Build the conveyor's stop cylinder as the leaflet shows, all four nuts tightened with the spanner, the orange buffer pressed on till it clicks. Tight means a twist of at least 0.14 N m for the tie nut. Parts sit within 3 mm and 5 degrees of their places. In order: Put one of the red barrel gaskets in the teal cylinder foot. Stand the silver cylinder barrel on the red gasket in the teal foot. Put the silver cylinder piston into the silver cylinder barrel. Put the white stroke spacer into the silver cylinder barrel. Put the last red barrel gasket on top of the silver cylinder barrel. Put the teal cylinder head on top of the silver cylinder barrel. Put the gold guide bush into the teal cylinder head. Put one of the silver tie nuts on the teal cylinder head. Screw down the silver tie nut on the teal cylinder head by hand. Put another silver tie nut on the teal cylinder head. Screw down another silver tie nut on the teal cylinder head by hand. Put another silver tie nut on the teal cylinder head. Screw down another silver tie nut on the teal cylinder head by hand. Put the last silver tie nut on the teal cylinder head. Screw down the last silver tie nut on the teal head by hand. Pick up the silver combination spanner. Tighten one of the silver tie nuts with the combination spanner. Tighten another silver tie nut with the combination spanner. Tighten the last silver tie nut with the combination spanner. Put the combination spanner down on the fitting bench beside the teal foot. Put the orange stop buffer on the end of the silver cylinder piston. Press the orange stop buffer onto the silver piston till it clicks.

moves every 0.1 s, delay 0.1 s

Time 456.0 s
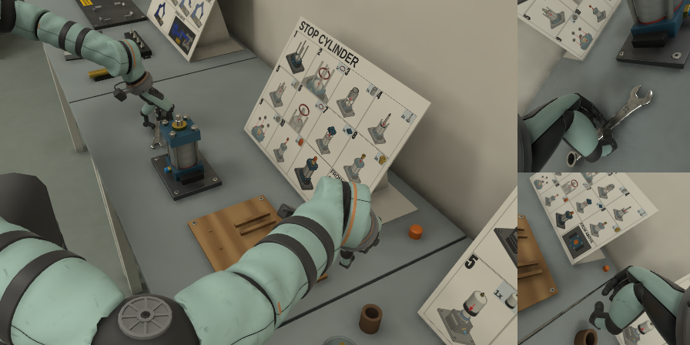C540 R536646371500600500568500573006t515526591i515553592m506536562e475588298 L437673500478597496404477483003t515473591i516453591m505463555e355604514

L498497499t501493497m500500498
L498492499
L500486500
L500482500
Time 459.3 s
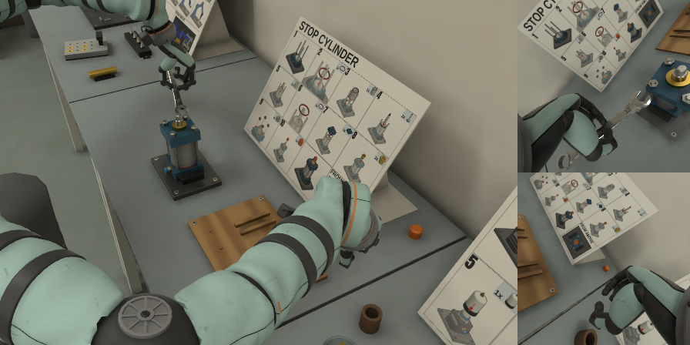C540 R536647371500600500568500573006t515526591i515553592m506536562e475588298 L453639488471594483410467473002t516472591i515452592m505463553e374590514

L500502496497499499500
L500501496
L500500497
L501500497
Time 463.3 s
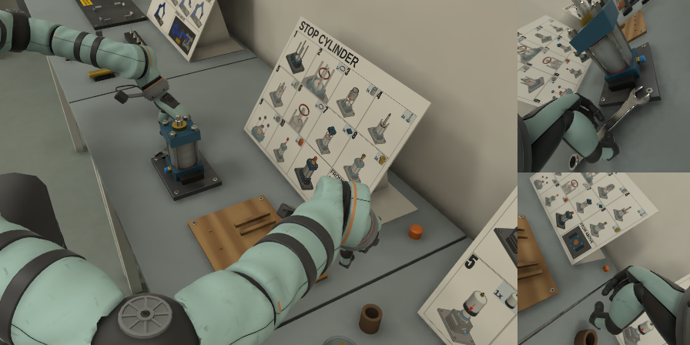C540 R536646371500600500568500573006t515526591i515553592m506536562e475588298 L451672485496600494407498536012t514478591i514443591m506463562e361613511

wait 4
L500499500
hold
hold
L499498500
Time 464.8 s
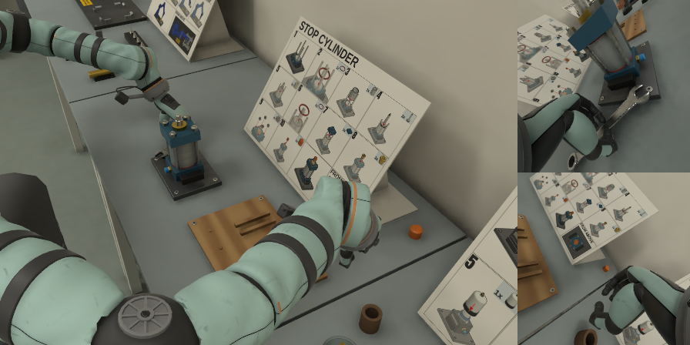C540 R536646371500600500568500573006t515526591i515553592m506536562e475588298 L451672485496600494407498536004t514473591i515449592m506463562e361614511

Lt500503499i500501499
Lt500500499i500502498m500500499
Lt501498498i501503498m500500497
Li501504498
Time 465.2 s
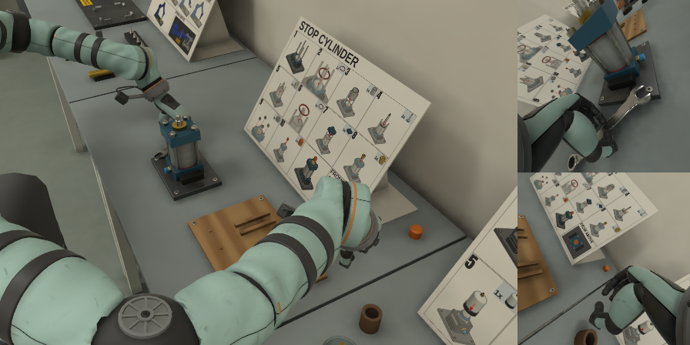C540 R536647371500600500568500573006t515526591i515553592m506536562e475588298 L451672485496600494407498536004t514474590i515451591m506463561e361614511

Lt501497499m500500497
Lt500497499i500504499m500500497
hold
Lm500500497
hold
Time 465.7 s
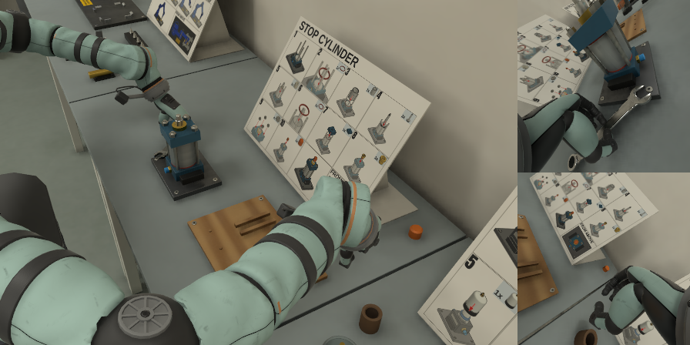C540 R536646371500600500568500573006t515526591i515553592m506536562e475588298 L451672485496600494407498536004t515474590i515452592m506463557e361614511

hold
Lm500499498
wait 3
L499499499501500502500t500495498i501505497
L499499499502500505500m500500499
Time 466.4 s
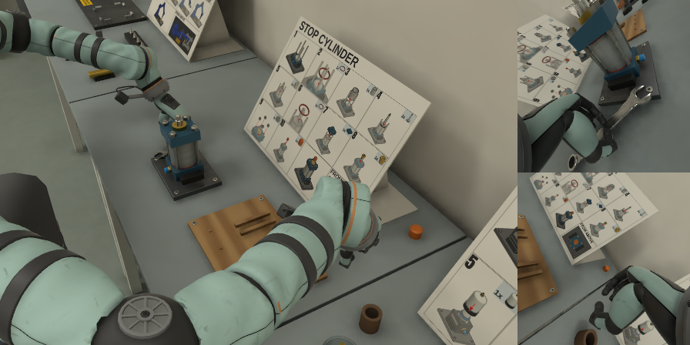C540 R536646371500600500568500573006t515526591i515553592m506536562e475588298 L451672485494600495407496536004t514474590i515452591m506462554e362613511

L500498500503501506500t500494498i501506497
L500498500503501507500t501494498
L500498499503500507500
L500498499503500507500
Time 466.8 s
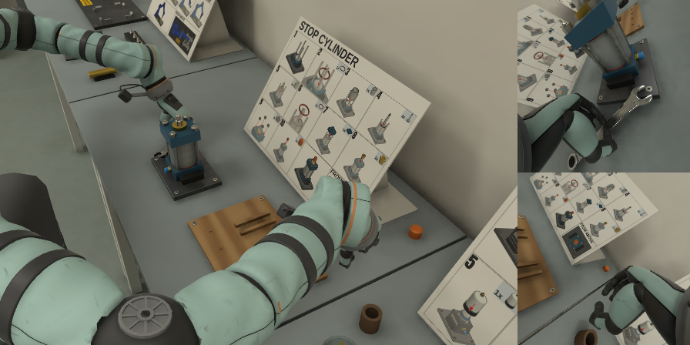C540 R536647371500600500568500573006t515526591i515553592m506536562e475588298 L451672485485599498408487536003t514474590i516453591m506462553e367611511

hold
hold
hold
L499494500
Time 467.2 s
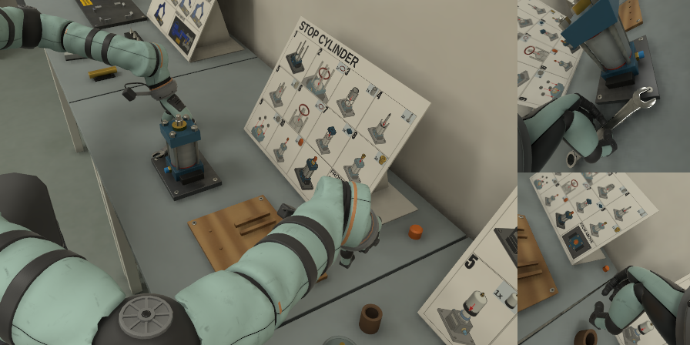C540 R536647371500600500568500573006t515526591i515553592m506536562e475588298 L451672485480598500409481536003t514474591i516454591m506462553e369611511

L499489500
L500486503t501493497i501503499
L502485505
L502486505
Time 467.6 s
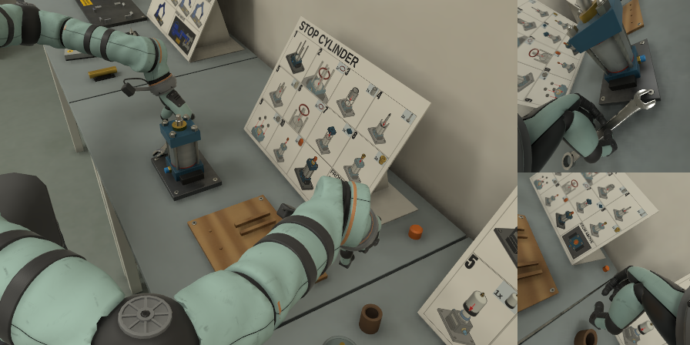C540 R536646371500600500568500573006t515526591i515553592m506536562e475588298 L451667486480598501409481536003t515474591i516454591m506462553e369608512

L501489505
L501493503
hold
L499498500
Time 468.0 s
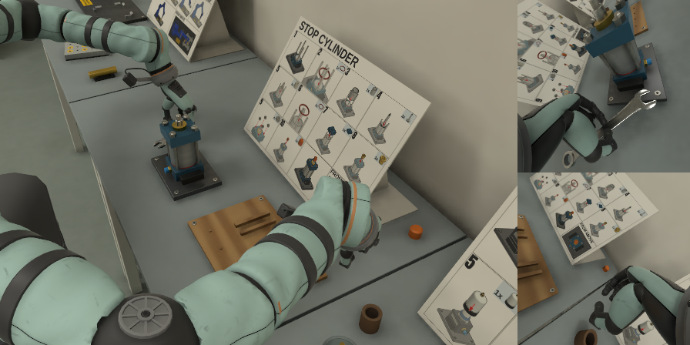C540 R536646371500600500568500573006t515526591i515553592m506536562e475588298 L452664488480598500409482536003t515473591i516454591m506462553e369607512

hold
hold
L498499500500499501500
L498499501500497501500
L498498501500495500500
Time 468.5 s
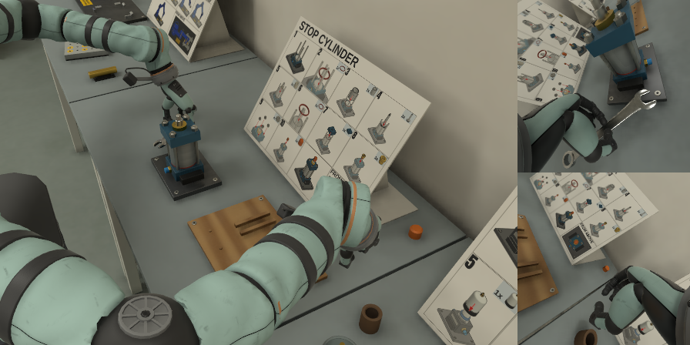C540 R536647371500600500568500573006t515526591i515553592m506536562e475588298 L452664488479598500408481533003t515473591i516454591m506462553e369606512

L496499502500493501500
L494499503499489502500
L494499504499486502500
L493499505499485502500
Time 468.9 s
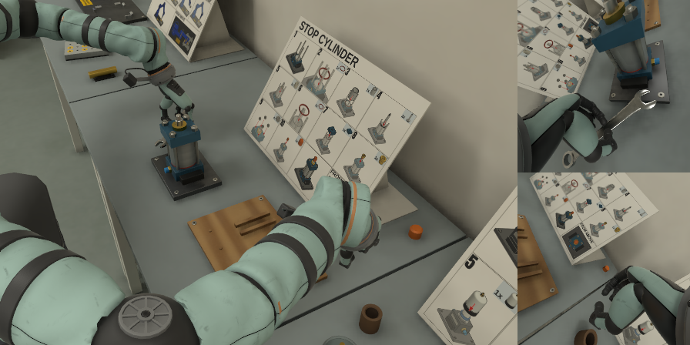C540 R536646371500600500568500573006t515526591i515553592m506536562e475588298 L450665489477597496404479519003t515473591i516454591m506462553e367605513

L493499506499483503500
L493500506500482503500
L492500506500483503500
L492499505499483503500
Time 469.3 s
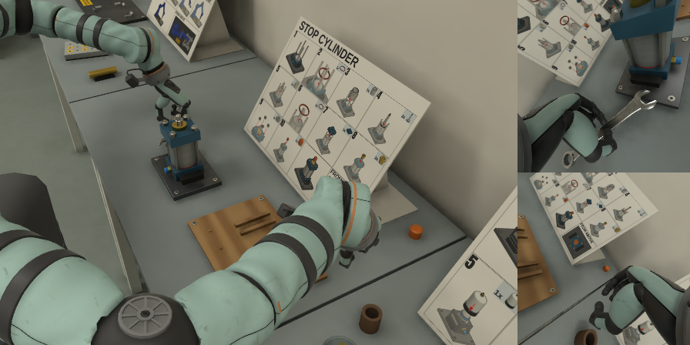C540 R536647371500600500568500573006t515526591i515553592m506536562e475588298 L447665492475596488404474494003t515473591i516454591m506462553e364603514

L492499506499482503500
L492499506499482503500
L492499505499482503500
L492500506500482503500
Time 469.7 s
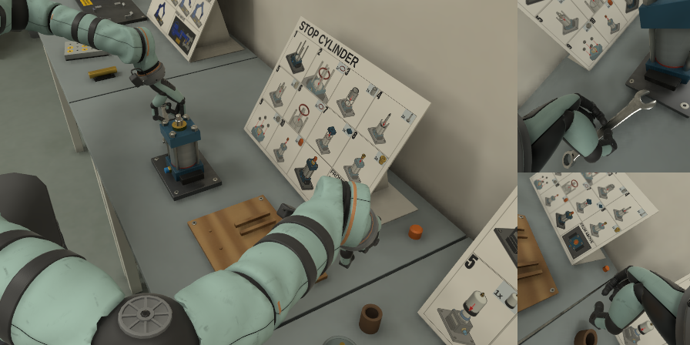C540 R536646371500600500568500573006t515526591i515553592m506536562e475588298 L444665494475595480410470468003t515473591i516454591m506462553e363602515

L492500506500483503500
L492499506499483503500
L493499506499483503500t501493496i499503500
L493499505500484503500
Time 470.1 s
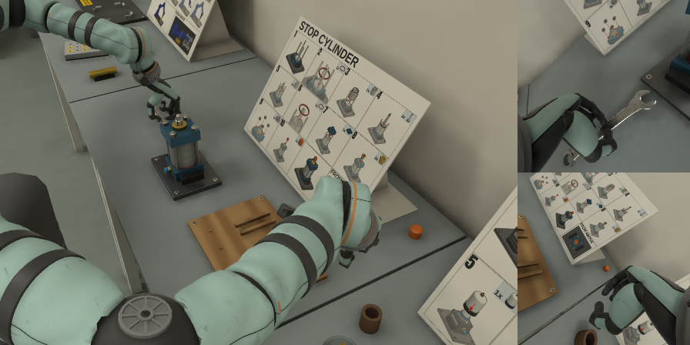C540 R536646371500600500568500573006t515526591i515553592m506536562e475588298 L441666497478593472424465446003t515473591i516453591m506462553e362600515

L493499504500486502500
L494499503500488502500
L495499503500491502500
L497499502500494501500i501505497
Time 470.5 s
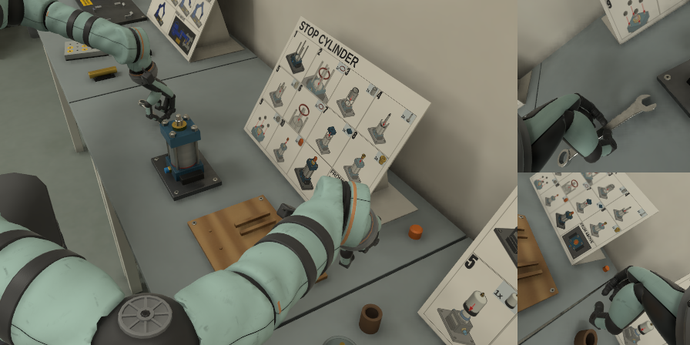C540 R536646371500600500568500573006t515526591i515553592m506536562e475588298 L439666498480593468436463432003t514473590i515452593m506462553e361599515

L498499501500496500500
hold
hold
hold
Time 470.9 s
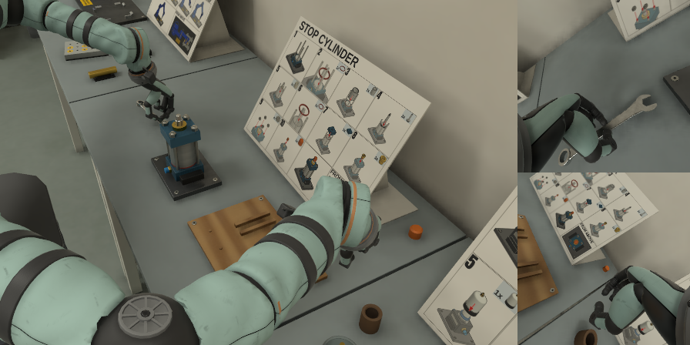C540 R536646371500600500568500573006t515526591i515553592m506536562e475588298 L438666499481593467439463430003t514473590i515452593m506462553e361599515

L499496498500501499500
L500493496500501497500
L500489493501502495500
L501487490502503493500
L502489485503504490500
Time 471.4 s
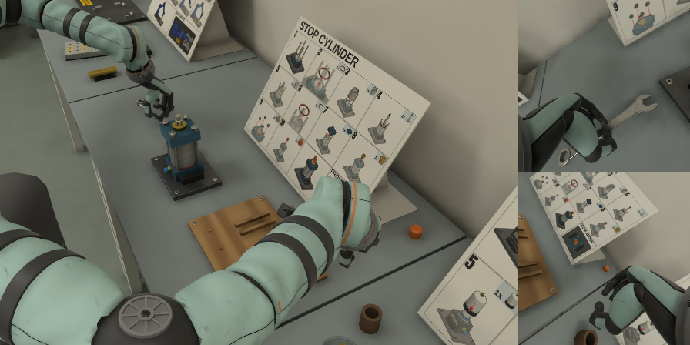C540 R536646371500600500568500573006t515526591i515553592m506536562e475588298 L439663496487594469434469432003t514473590i515452593m506462553e359598516

L503493481503505488500
L503496481502505489500
L502497484502504491500
L501498489501502494500
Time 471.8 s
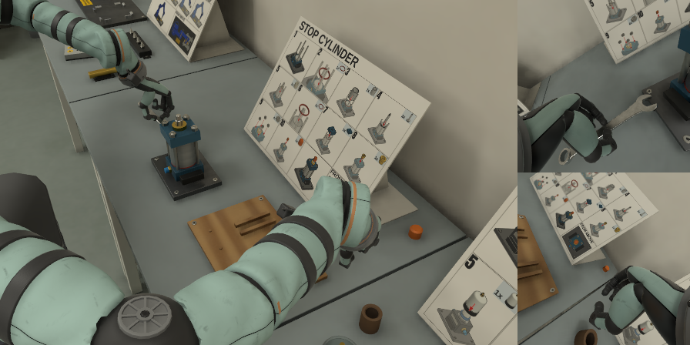C540 R536646371500600500568500573006t515526591i515553592m506536562e475588298 L441661489499596473426481435003t514473590i515452593m506462553e356600515

L500499493500501496500
hold
hold
hold
